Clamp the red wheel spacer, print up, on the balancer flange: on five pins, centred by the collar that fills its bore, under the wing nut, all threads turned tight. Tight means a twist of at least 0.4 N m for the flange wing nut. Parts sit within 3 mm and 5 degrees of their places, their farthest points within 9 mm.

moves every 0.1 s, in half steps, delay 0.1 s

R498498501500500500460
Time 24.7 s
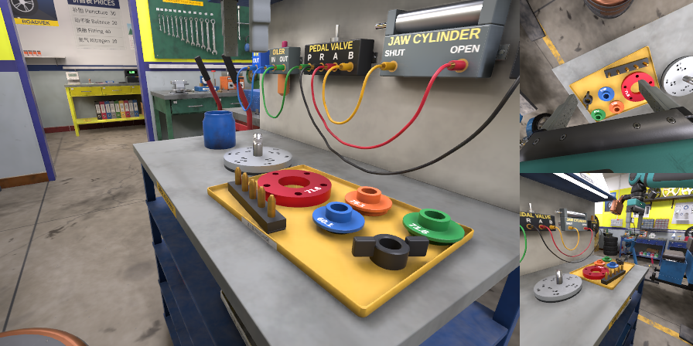C520 R495494352500600500464500593110

R496504506501500497460
R493512514503500492460
R485528532507500484460
R478544548509502475471
R474560564511502468500
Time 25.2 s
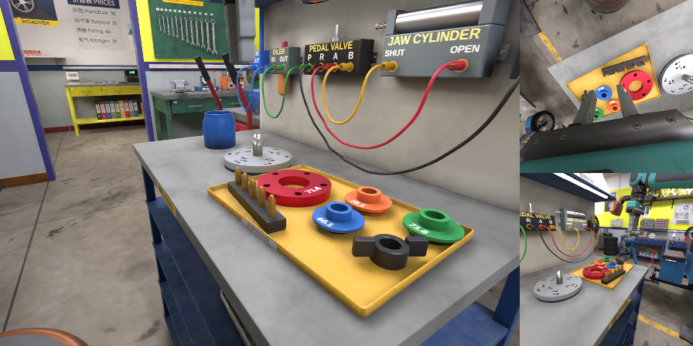C520 R494499357508600503465500594029

R471570572513502462500
R469574577514500460500
R469574577515500457500
R469574577515502457500
R469574577516502459500
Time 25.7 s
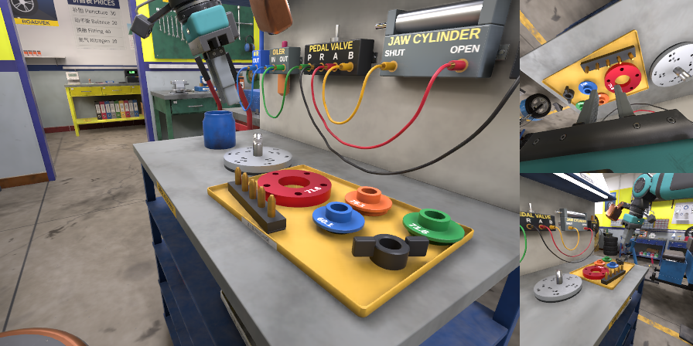C520 R488515373536592513466501594029

R470572575516502459500
R470568570515500462500
R475556560513500467500
R479542545509500475500
R487524527507500484500
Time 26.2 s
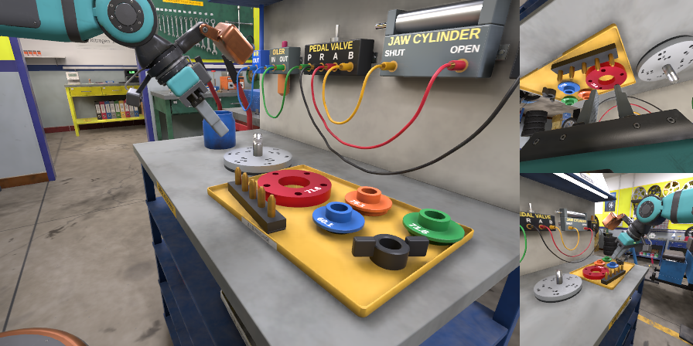C520 R482530388560577521467500594029

R492510512
hold
R498498501
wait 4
R497496499
hold
hold
R497496499
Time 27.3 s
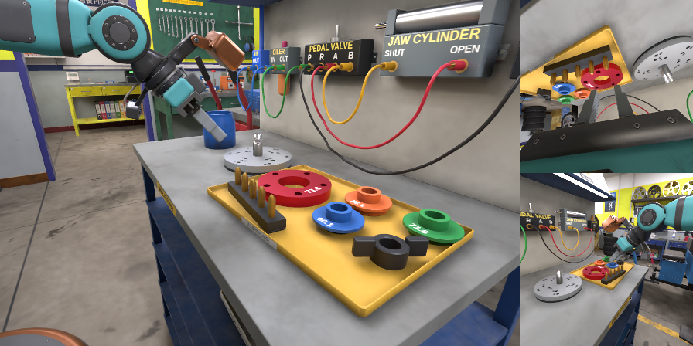C520 R481531389561576522467500594029

hold
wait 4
R503510501498500501500
R507524506499500503500
R515548509498500505500
R520562513499500507500
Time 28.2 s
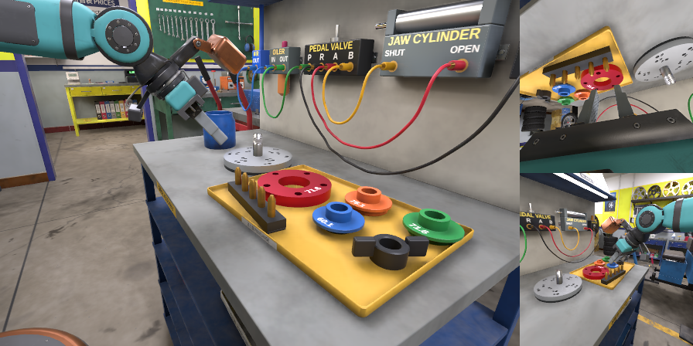C520 R483534390560577521467500594029

R525572514497498508500
R525570514499498507500
R525564514
R522554511499500503500
R521544509
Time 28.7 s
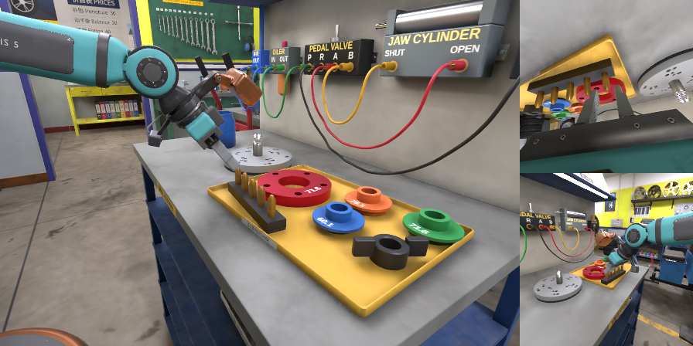C520 R488549393556580521466500594029

R517532506
R510518504
hold
hold
R497498499
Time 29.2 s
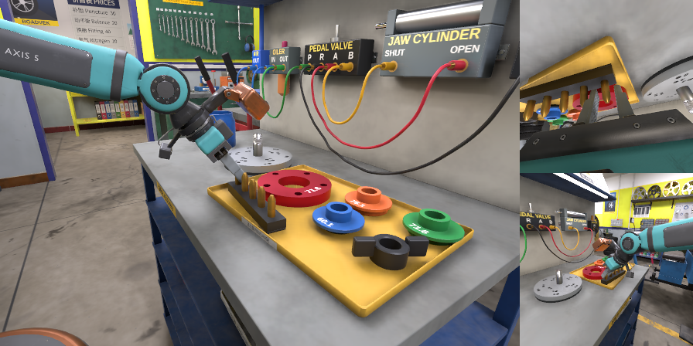C520 R491554394556580520466500594029

R497498499500500500471
hold
hold
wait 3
R499484498
R500470500
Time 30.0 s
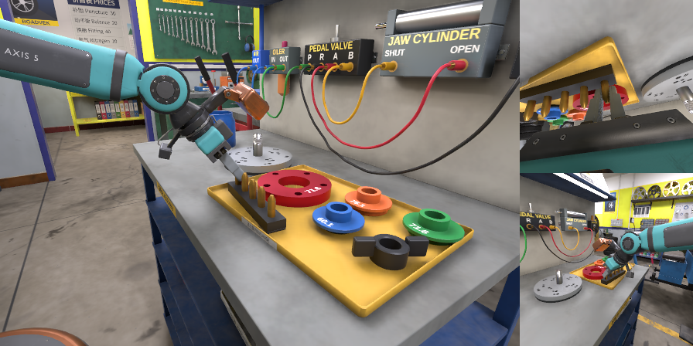C520 R491554394556580520466500594012

R500450504
R503440514500498500500
R514446540500496500500
R528460569500492500500
R540476594500490500500
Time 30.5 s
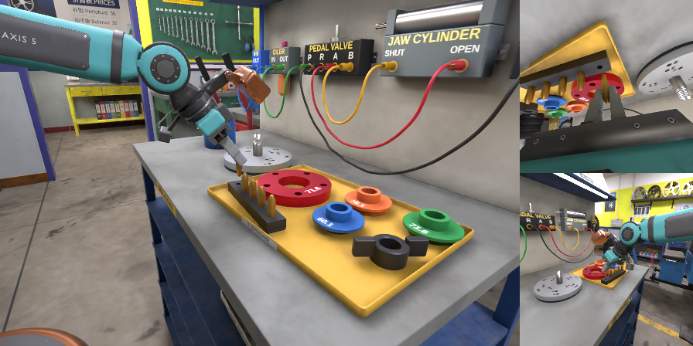C520 R492544398556580521465500594012

R545486607500488500500
R546490615502488499500
R548494619502486499500
R549494621502486499500
R549494621502486499500
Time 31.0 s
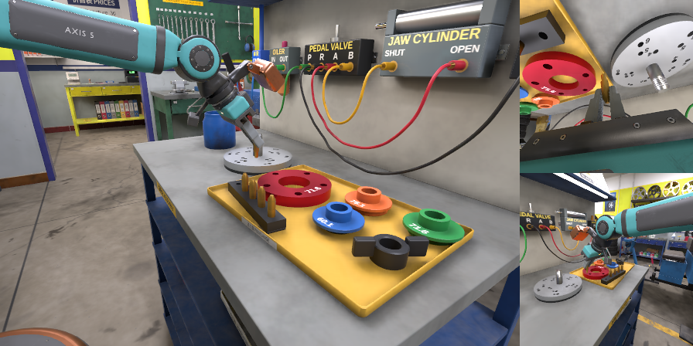C520 R503542422553581525456500590012

R548494619502488499500
R546496613502488499500
R543502606502488499500
R537510593502490499500
R527518567501492497500
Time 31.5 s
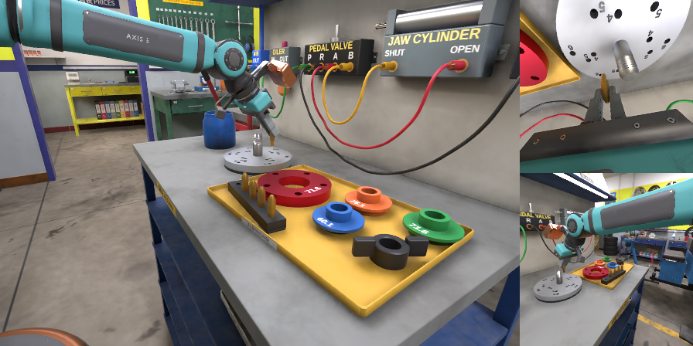C520 R513542448551581530448500586012

R516522541
R507516517
hold
hold
hold
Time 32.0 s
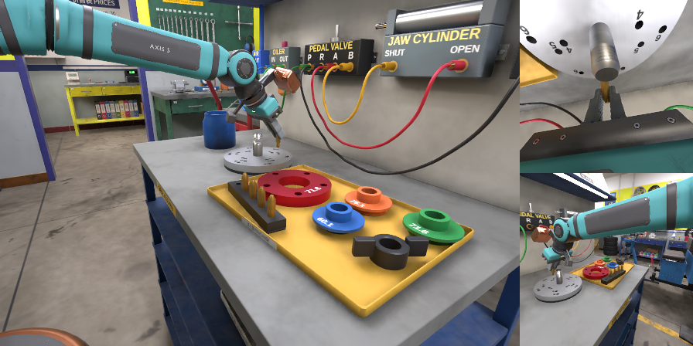C520 R516546455551580532446500584012

hold
hold
hold
hold
R499496496
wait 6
R497506499
R497514499
R497520499501500502500
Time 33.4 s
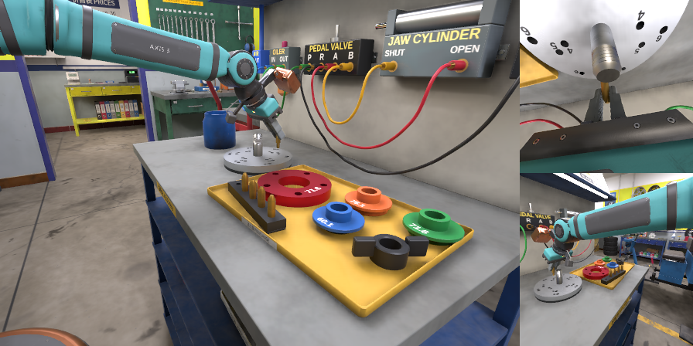C520 R516547455551580532446500584012

R497522499
R499520498
R499520498
R499518498
R499520498
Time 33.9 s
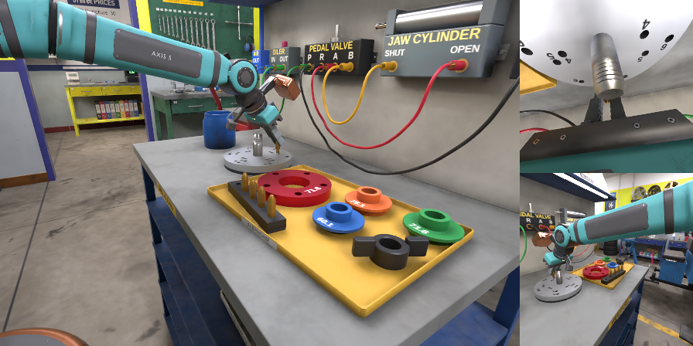C520 R516551455550580533446500584012

R500524500
R500524500
R500520500
hold
hold
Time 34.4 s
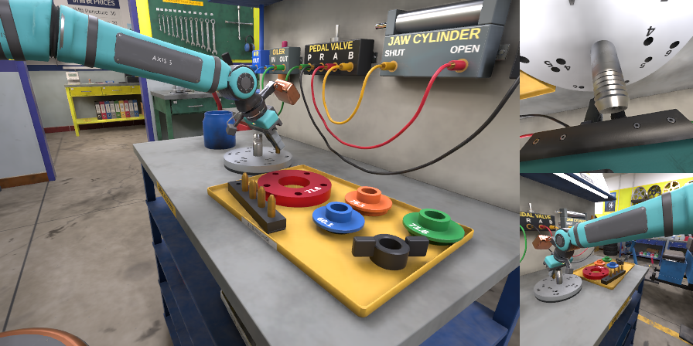C520 R516554455550580533446500584012

R499504498
R499498498498498501511
hold
hold
hold
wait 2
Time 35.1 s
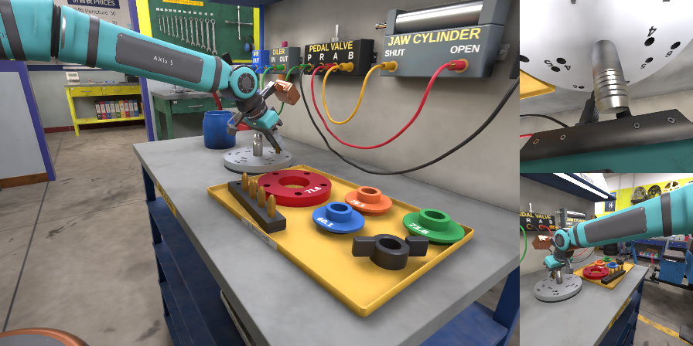C520 R516554455550580532445500584023

R497482497
R494462496
R487430490500502500500
R478410477502502499500
R466416443503506497500
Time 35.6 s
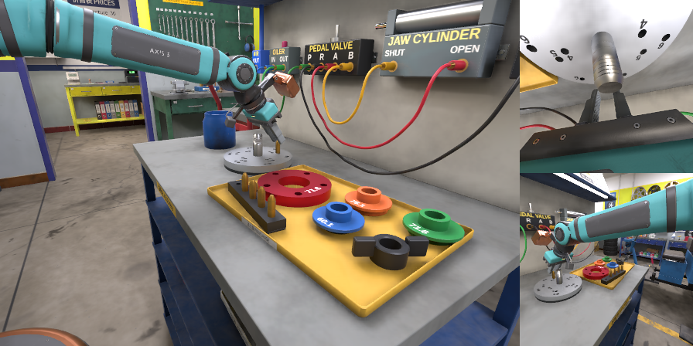C520 R515545454550580532446500584023

R456442408503510497507
R453476383502514495500
R452496375504514494500
R452508370504516494500
R452510370504516494500
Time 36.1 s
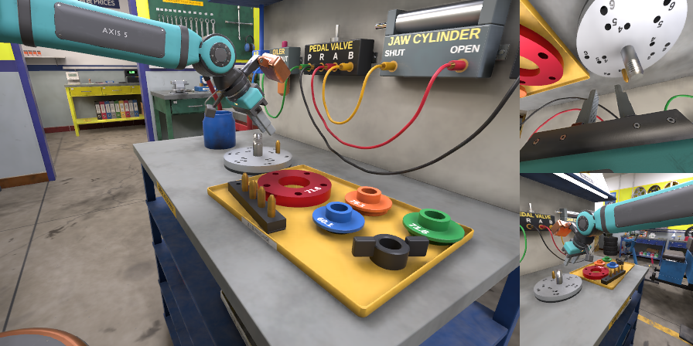C520 R505538430556577530454499589030

R452512370501516493500
R452512370501516493500
R452512370501514493500
R452512370502514495500
R454512374500514496500
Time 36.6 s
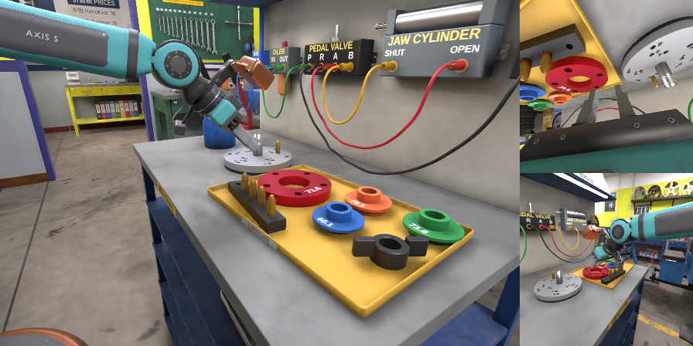C520 R495541402563574525464499593030

R456512384500514496500
R465508408500512496500
R476504436500508496500
R486502465499506498500
hold
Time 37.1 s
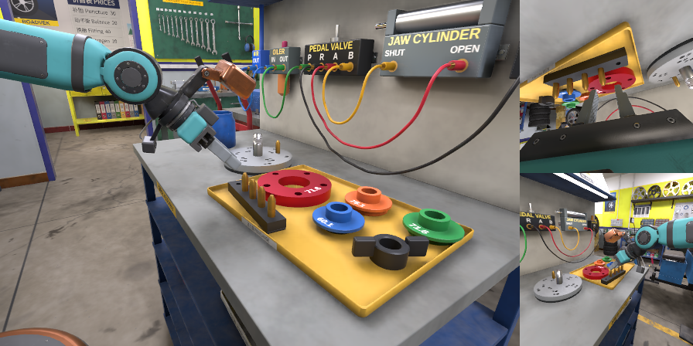C520 R489544383567571521471499596030

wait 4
R498498501
hold
hold
R503506501
R508514503
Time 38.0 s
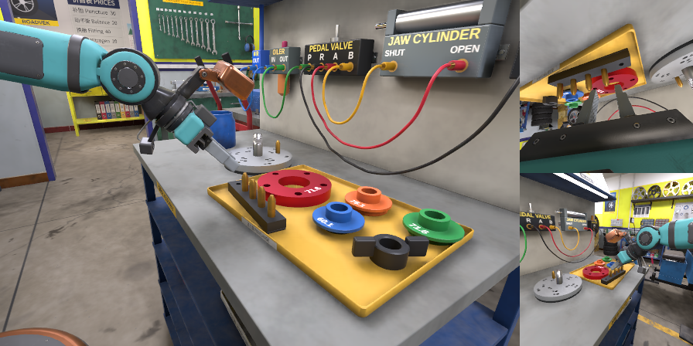C520 R488544383567572520472500596030

R515528505
R520536507500498500500
R522540506
R524538506
R519532505
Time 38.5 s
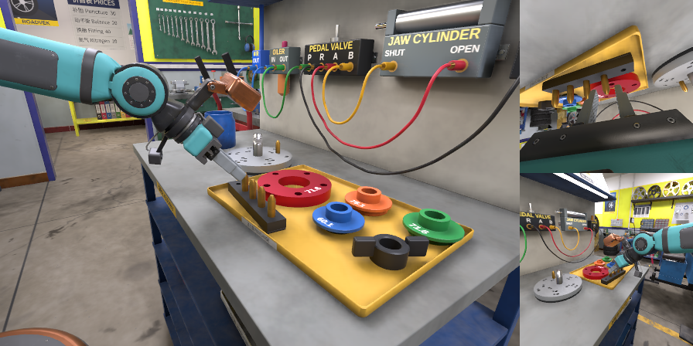C520 R492551384567572520471500596030

R513524506
hold
R503504501
R499498498
R499498498499500498470
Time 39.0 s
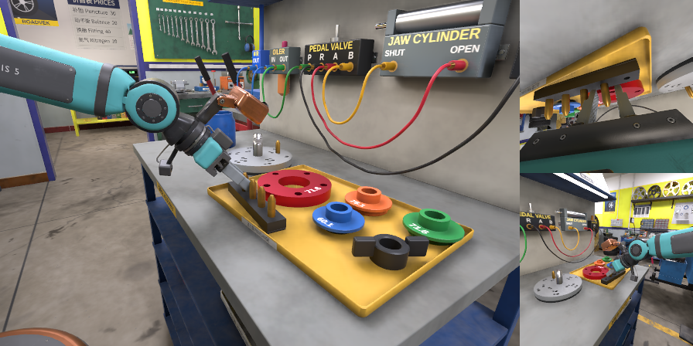C520 R495555385567572520471500596030

hold
hold
hold
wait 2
R498484501
R498470501
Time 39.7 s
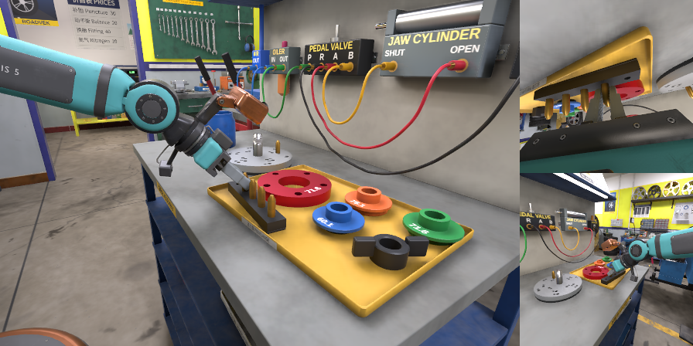C520 R495555385567571520471500596012

R498448501
R497436503
R500436528500496500500
R503444555500492500500
R505458587500488500500
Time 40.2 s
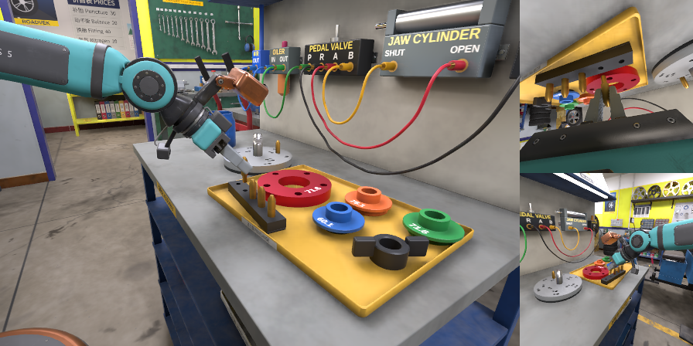C520 R495544387567571521470500595012

R506464605500486500500
R505470619500484500500
R505472625502484499500
R507474629502484499500
R507474629502482499500
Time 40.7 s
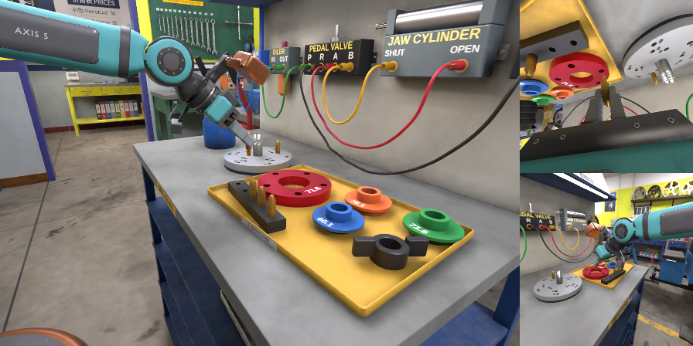C520 R497537411564572527460501592012

R507476629502482499500
R507474629502482499500
R507474629502482499500
R506476627503482501500
R506484623503484501500
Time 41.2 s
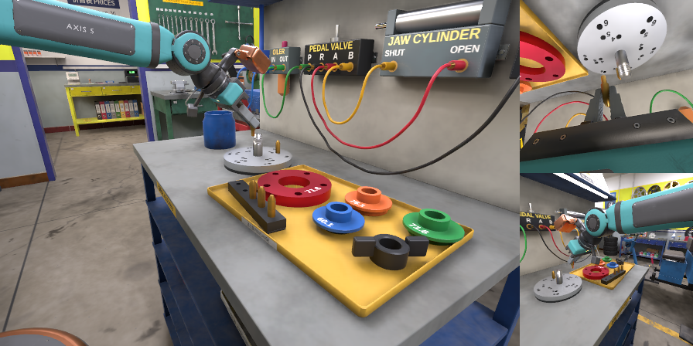C520 R498532440560572535449501586012

R505498614502484499500
R503524598500486500500
R501546577500488500500
R501564551
R501568530502496499500
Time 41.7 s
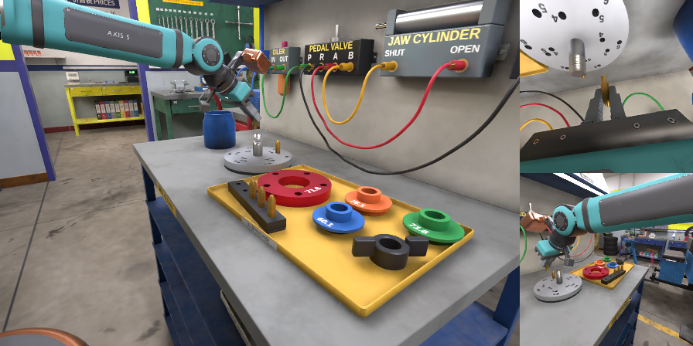C520 R499536462556572541440501580012

R499560513
R499546503
R499526498
hold
R499500498
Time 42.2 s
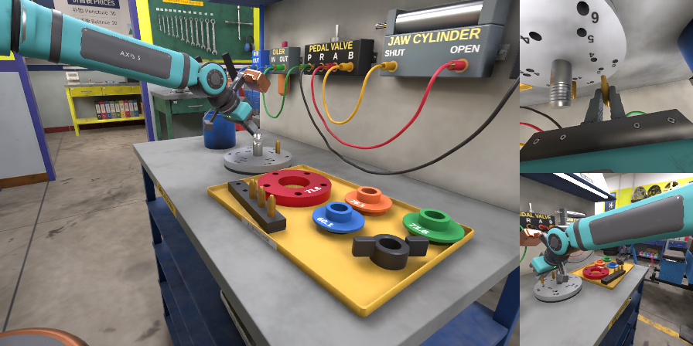C520 R500548465556571542439500579012

hold
hold
R499506496
R499514496
R499522496
R499522498
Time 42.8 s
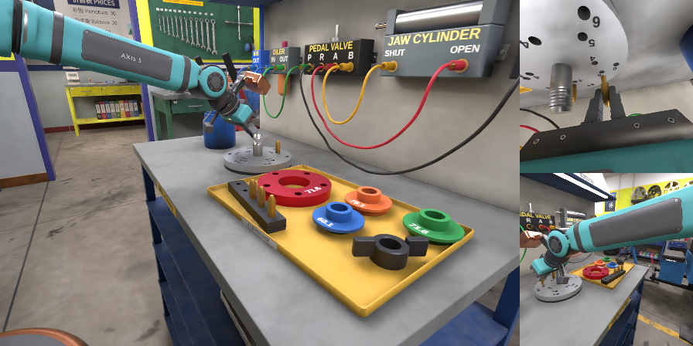C520 R500550465556571542439500579012

R499522498
R499522498
R500526500
R500528500
R501526502
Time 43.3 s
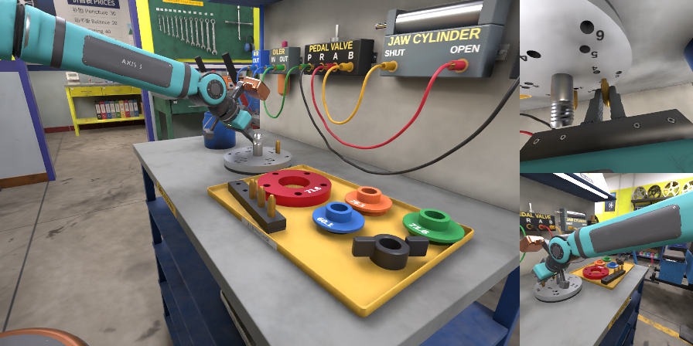C520 R500553465557570543439500579012

hold
hold
hold
hold
R500516500
R501520502
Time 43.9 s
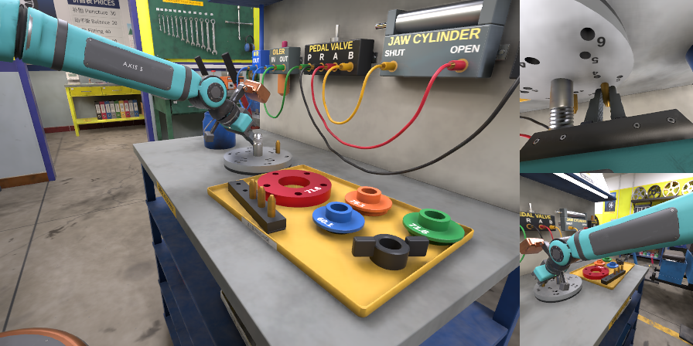C520 R500555465556571543439500579012

hold
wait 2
R500506500
R497498499499498503511
R497496499
hold
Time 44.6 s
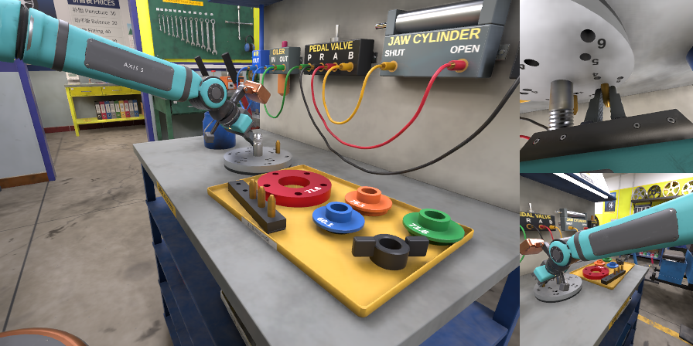C520 R500555465556571543439500579012

hold
hold
hold
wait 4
R499496496
hold
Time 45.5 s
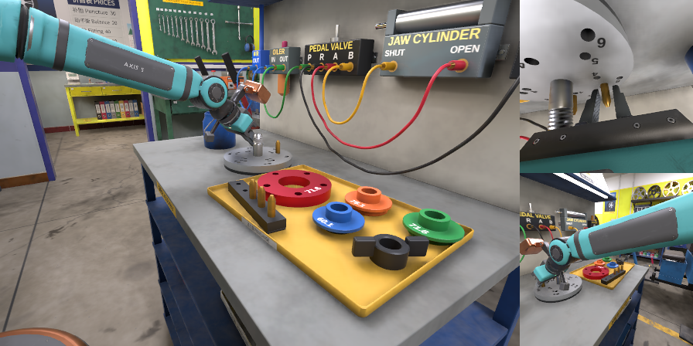C520 R500555465555571543439500579023

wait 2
R499484496
R495466493
R493440488500502500500
R487422479
R487412467500504500500
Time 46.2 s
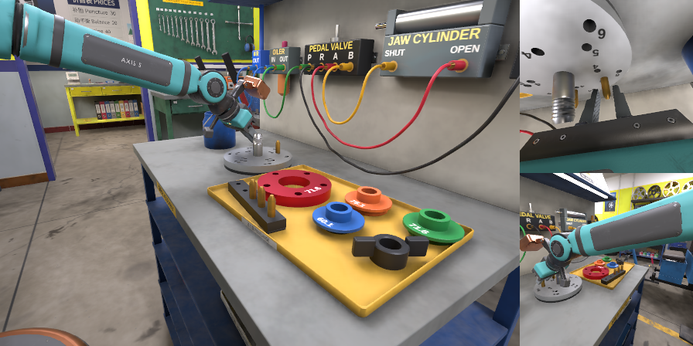C520 R499549464555572543439500579023

R486412450500506500508
R486426424500510500500
R486448402500512500500
R489476382500516500500
R489498371500518500500
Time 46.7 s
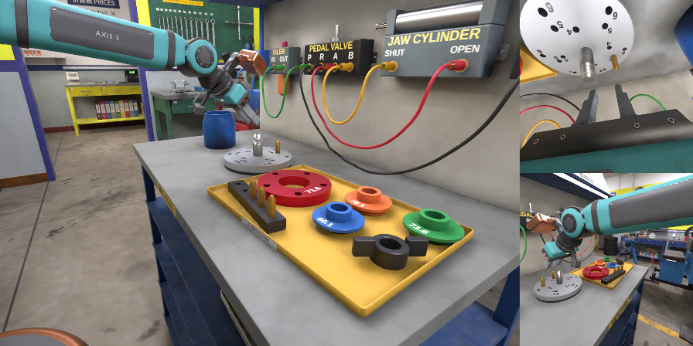C520 R496533449558572539444500583031

R491514366500518500500
R490518364499518498500
R492520363497520499500
R492520363498520501500
R491520366498520501500
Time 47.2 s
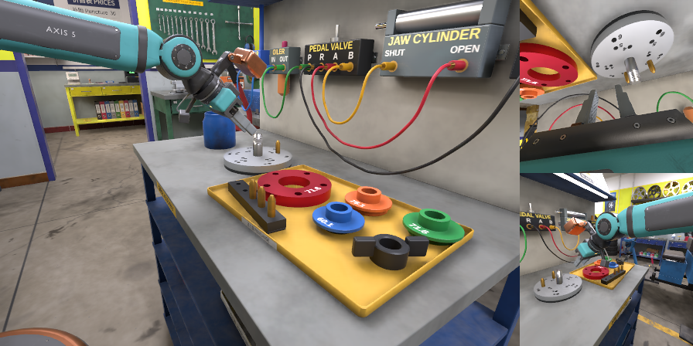C520 R495536420563571531456500590031

R490518364498520501500
R490518364498520501500
R490518364500520500500
R493520369500518500500
R492518378498516501500
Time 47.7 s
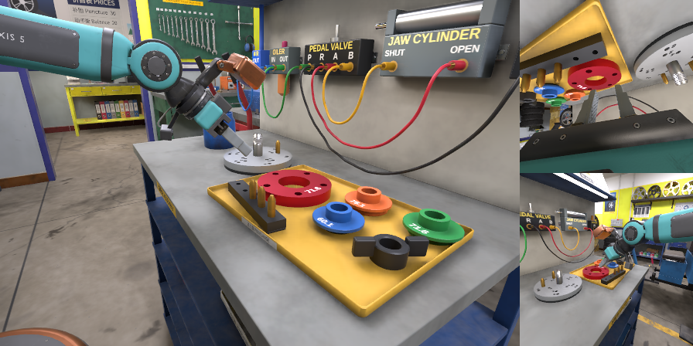C520 R493541391566572522469499595031

R493514403498514501500
R495508433
R497504465497506499500
hold
hold
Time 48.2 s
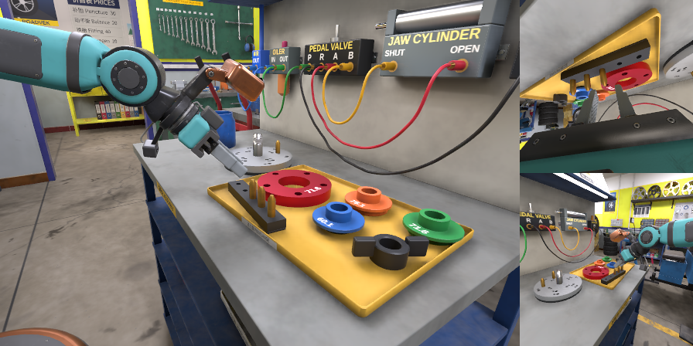C520 R493544374568572516477500597031

hold
hold
hold
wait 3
R503506501
R508516503
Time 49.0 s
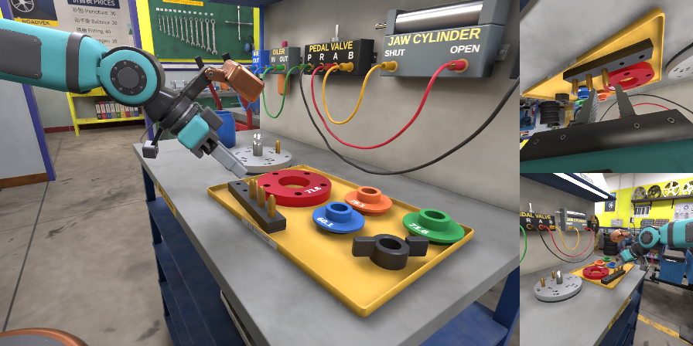C520 R493544374568572515477501597031

R515528505503500501500
R521536504
R523540504
R521538504
R517532506
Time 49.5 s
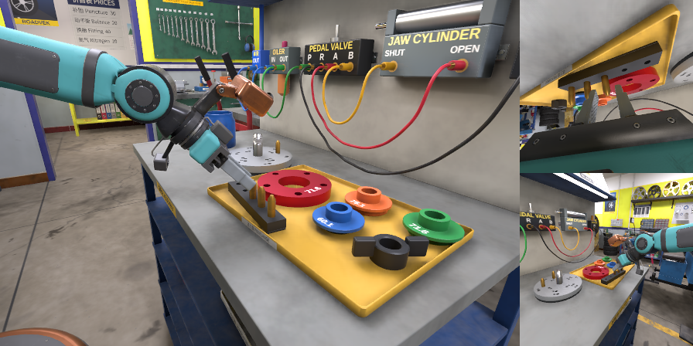C520 R497552375567572516477499597031

R512524504
R507512501
hold
hold
R498498501500500500469
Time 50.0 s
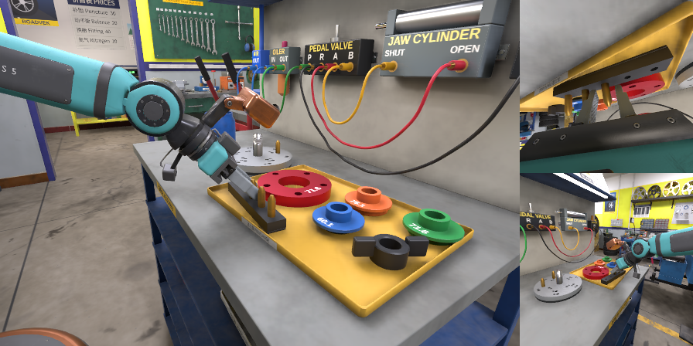C520 R499555376567572516477499597031

hold
hold
hold
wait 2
R497486499
R497470499
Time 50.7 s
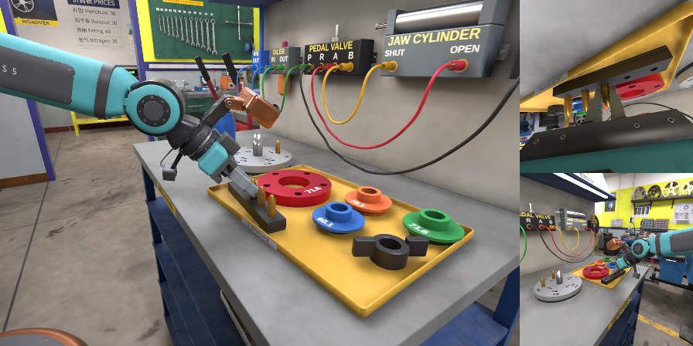C520 R499555376567572516477499597012

R498450501
R500440506
R506444532499496498500
R512456562499492498500
R518474592500488500500
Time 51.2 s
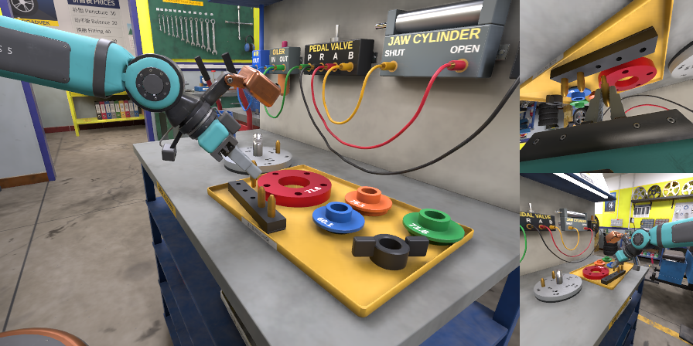C520 R500544380567572517475500597012

R520486608500486500500
R524492618502484499500
R523496622502482499500
R524496624502482499500
R524498624502482499500
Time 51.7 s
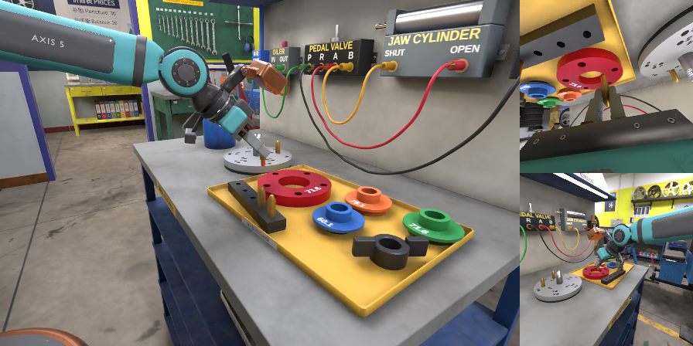C520 R506543408564572525463500593012

R523498622502482499500
R523502620502484499500
R521508610500486500500
R517514597500486500500
R512520568
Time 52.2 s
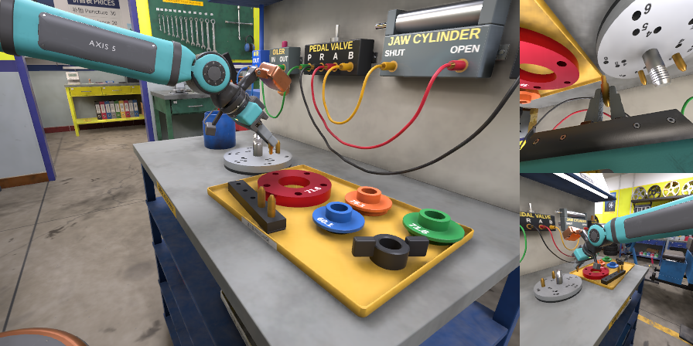C520 R511544431561572532454500589012

R506522541502494499500
R500516517
hold
hold
R499498498
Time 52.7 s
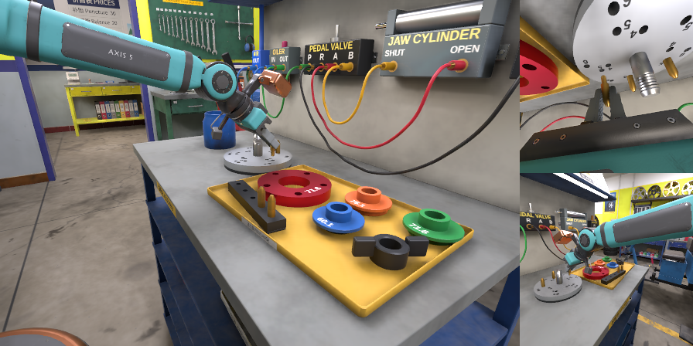C520 R512548436561572534452500587012

hold
R499500498
R499506498
R499514498
R499518498
R497520499
R497520499
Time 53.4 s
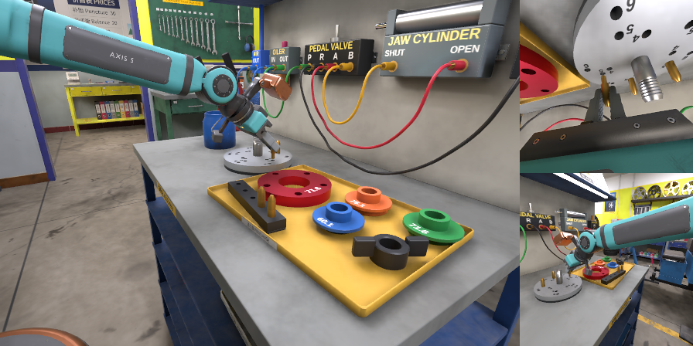C520 R512551436561572534452500588012

R497520499
R500522500501498502500
R502524499
R503526501
R503524501
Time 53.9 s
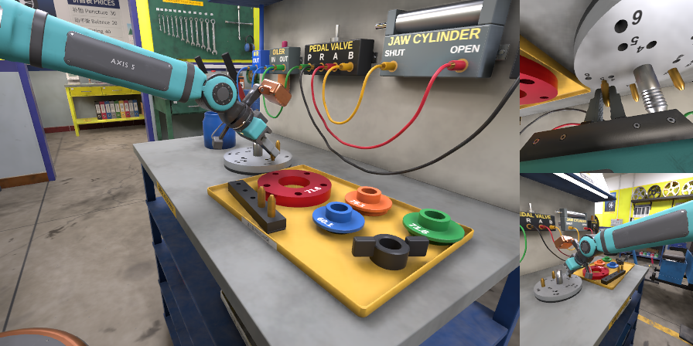C520 R512554436560572535451499587012

R503520501
hold
hold
R500506500
R497498499499500503511
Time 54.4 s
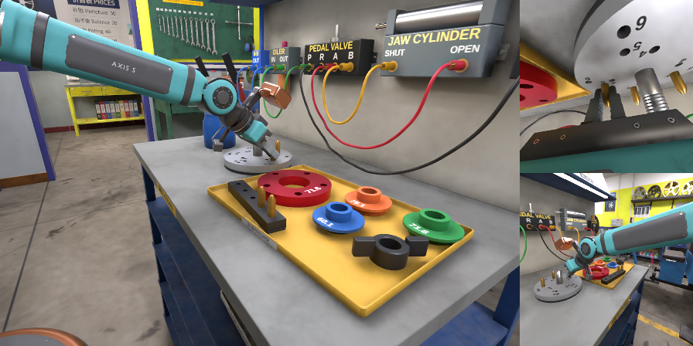C520 R512555436561571535451499587012

hold
R497494499
hold
R497494499
hold
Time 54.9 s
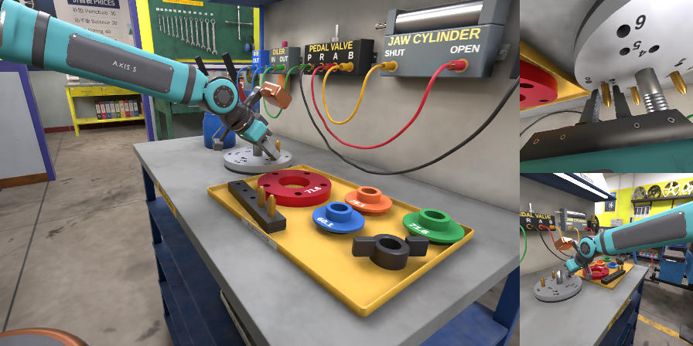C520 R512555436560572535451499587023

hold
R497484497
R494468496
R490446491500502500500
R488430486
R485416474500504500500
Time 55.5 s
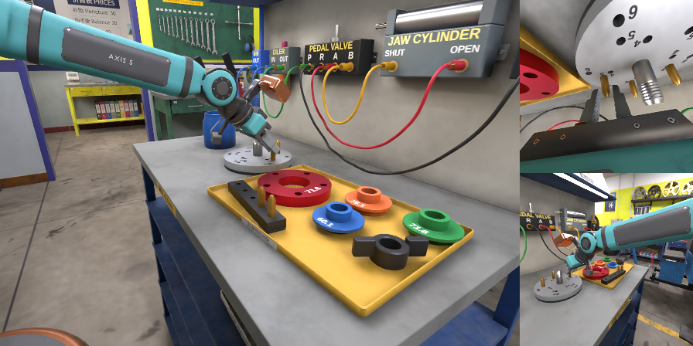C520 R510546435560572534452499587023

R482414460500504500500
R477426438500508500500
R475442417500510500508
R475470396500514500500
R477496384500516500500
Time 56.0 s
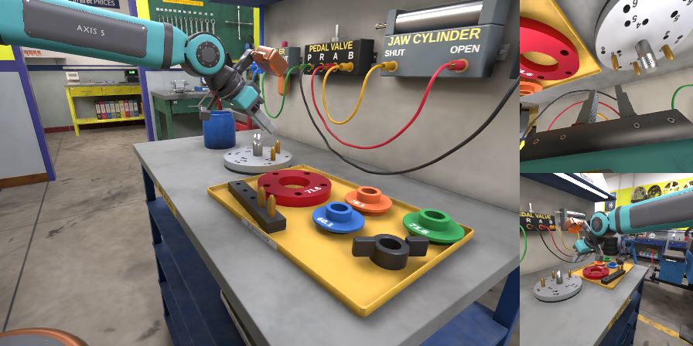C520 R506533421562572531457499590031

R477514378499518498500
R476522376497518499500
R475524374498518501500
R477524373498518501500
R477524373498518501500
